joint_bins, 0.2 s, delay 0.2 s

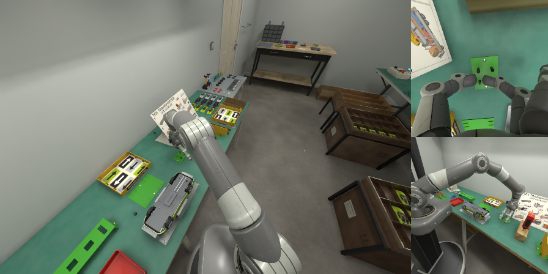R joints -38 58 -7 63 -13 70 132, 637 397 50, -1 -2 -100, -50 -86 2, 9, tips 0 -17 158, 30 124 157, 0 15 160, -30 125 157. Torso joints 741. Base. Camera 21 163 812, 70 5 -71, 8 -100 0

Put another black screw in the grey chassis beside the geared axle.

128 131 128 128 129 125 130 16 128 128 128 128 128 128 128 128 128 128 128 128 128 128 128 128
